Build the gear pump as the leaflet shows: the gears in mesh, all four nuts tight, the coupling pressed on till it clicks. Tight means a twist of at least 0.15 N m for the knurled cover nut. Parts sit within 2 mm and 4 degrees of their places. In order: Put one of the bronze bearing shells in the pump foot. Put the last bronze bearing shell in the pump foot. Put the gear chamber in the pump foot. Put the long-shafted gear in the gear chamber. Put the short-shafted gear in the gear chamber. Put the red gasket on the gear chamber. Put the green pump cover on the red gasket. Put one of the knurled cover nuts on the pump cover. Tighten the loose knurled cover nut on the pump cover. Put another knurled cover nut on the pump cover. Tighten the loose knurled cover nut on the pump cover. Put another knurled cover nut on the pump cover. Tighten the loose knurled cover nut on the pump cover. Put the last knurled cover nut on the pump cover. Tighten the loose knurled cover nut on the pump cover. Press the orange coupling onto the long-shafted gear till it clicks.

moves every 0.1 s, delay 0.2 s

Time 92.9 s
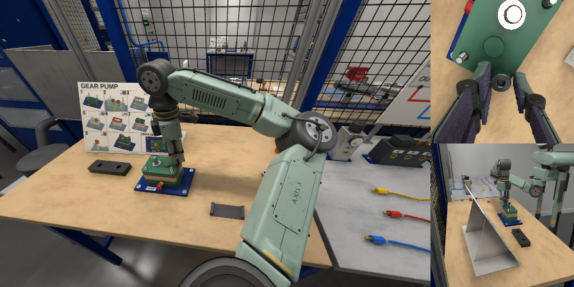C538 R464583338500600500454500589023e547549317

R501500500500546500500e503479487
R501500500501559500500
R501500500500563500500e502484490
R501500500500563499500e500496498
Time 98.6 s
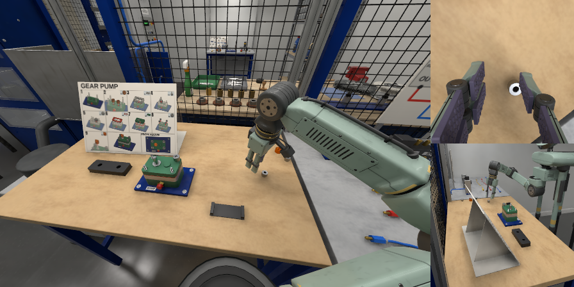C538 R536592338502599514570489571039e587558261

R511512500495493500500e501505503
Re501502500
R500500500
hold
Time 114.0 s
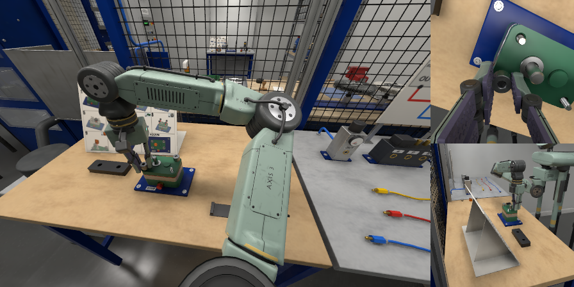C538 R440582328500600500598500519020e528540322

R500500499499559500500e499504502
R500500499499560500500e499500500
R500500499499560500500
R499500499500555500500
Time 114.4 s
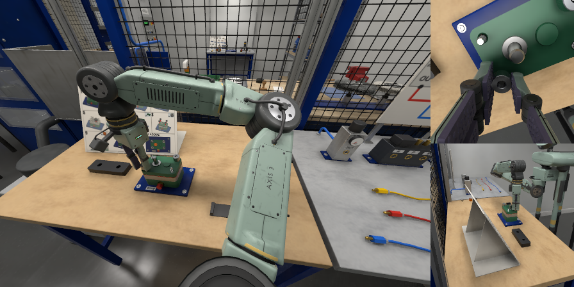C538 R440582328500600500579500438020e528540322

R500500499500536500500
R500500499500515500500
hold
hold
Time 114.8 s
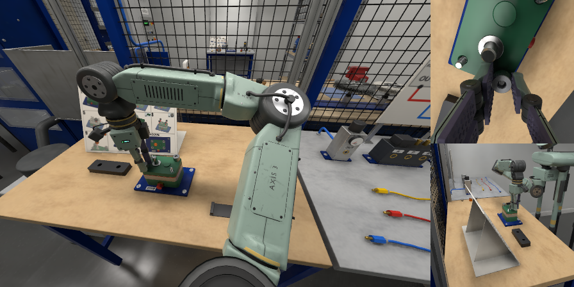C538 R440582328500600500527500404020e529535319

R500500499500476500506
R500500499500453500500
R500500499500442500500e494526516
R500500500500440499500
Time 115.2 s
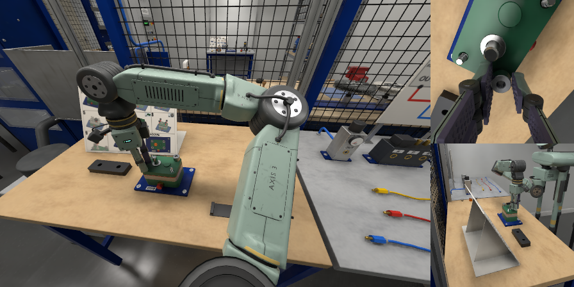C538 R440582328499600500545500411025e529536320

R500500500500440499500
R500501501500441500500e496513507
R500501501500441500500e499504502
R501500500500442500500e500498499
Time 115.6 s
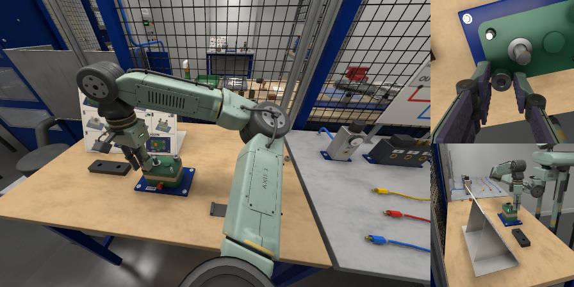C538 R440583327500600500597500475026e526547326

R500500500500442500500e499500500
R500500501500440500500e500500500
R500500501500440500500e500499500
R500500501500441500500e499502501
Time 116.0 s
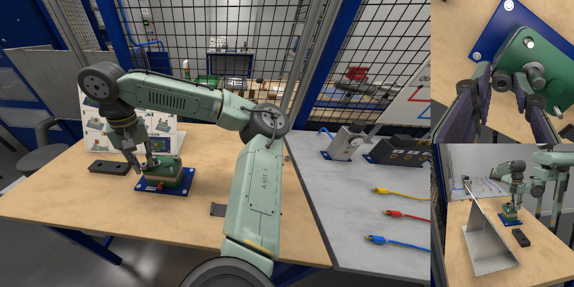C538 R440583328500600500583500555026e526548327

R500500500500442500500e500500500
R499500500500441500500e500500500
R499500500501441500500e500499500
R499500500500444500492e499502501
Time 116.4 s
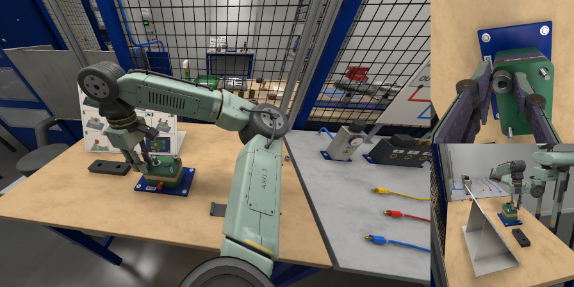C538 R440583328500600500515500599026e526549327

R500500500500462500500e500500500
R500500501500487500500
R501500501500519500500
R501500500500544500500e506481490
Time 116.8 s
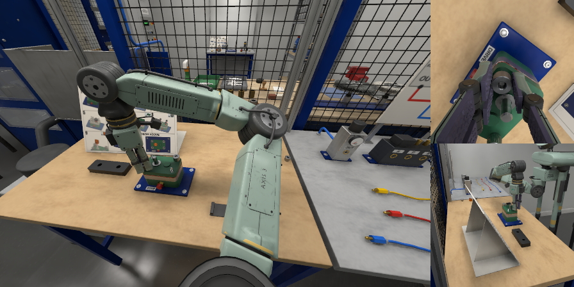C538 R440583328500600500452500588020e526549327

R501500500500556500500
R501500499500559500497e505482490
R501500499500561500500e503490494
R501500499500561500500e500497498
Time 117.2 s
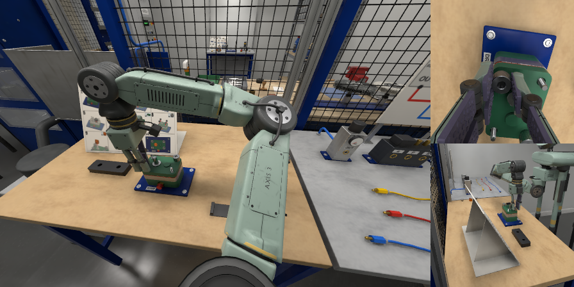C538 R440583328500600500510500600020e528543324

R501500499499561500500e500499499
R501500499499560500500e500498499
R500500498500561500500e499501501
R500500498500559499500e498504503
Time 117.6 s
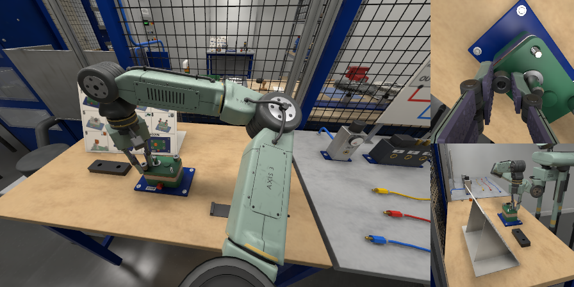C538 R440583328500600500582500557020e528540322

R500500498499559500500e499500500
R500500499499560500500e500500500
R499500499500559500500e500501501
R499500499500559500500e500499500
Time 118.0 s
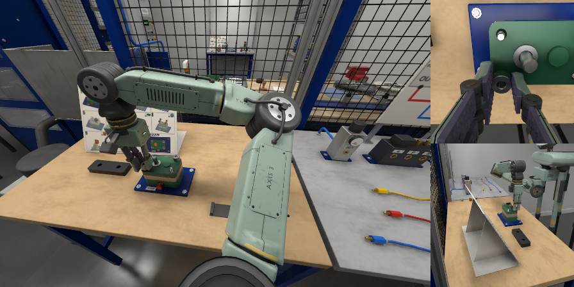C538 R440583328500600500597500476020e528540322

R499500499500560500500
R499500499499555500500
R499500499500536500500
R500500499500515500500
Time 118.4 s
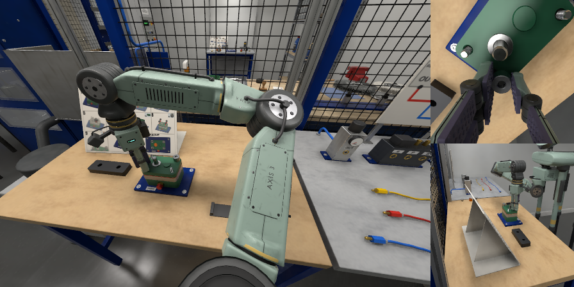C538 R440583328500600500547500412020e528539322

hold
hold
R500500499500476500506
R499500499500452500500
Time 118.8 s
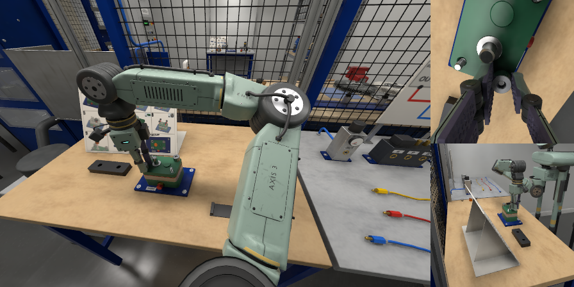C538 R440583328500600500526500403020e529535319

R499500499499440500500e495528516
R500500500499440500500
R501500500500440500500
R501500500500440500500e496516508
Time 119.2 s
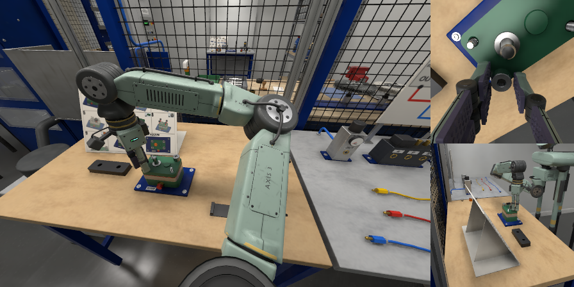C538 R440583327500600500578500437026e528542323

R500501501500441500500e499504502
R500500501500442500500e501497499
R500500501500442500500e500499500
R500500501501442500500e500500500
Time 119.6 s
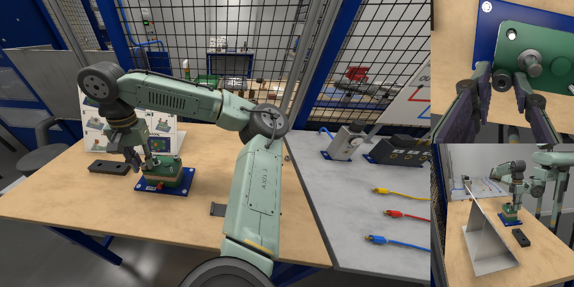C538 R440583328500600500598500517026e526549327

R500500500500441500500e500498499
R500500500500440500500e499501501
R500500501500441500500e500499500
R499500500500440500500e500502501
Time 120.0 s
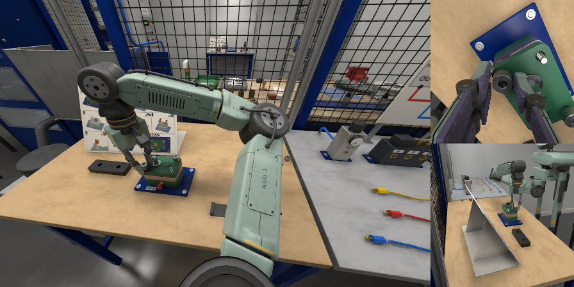C538 R440583328500600500554500584026e526548327

R500500500500442500500e499500500
R499500500500446500492e500500500
R500500501500462500500
R500500500500486500500
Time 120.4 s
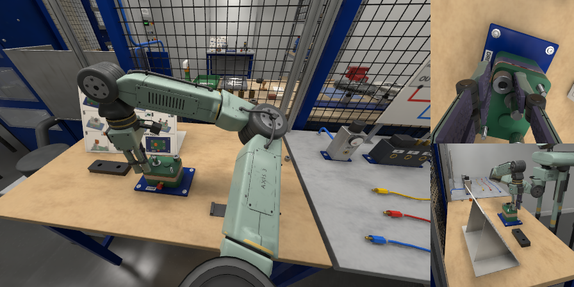C538 R440583328500600500474500596026e526549327

R501500500500518500500e504489494
R501500500500544500500
R501500499500558500497e508473485
R501500499500561500500e505481490
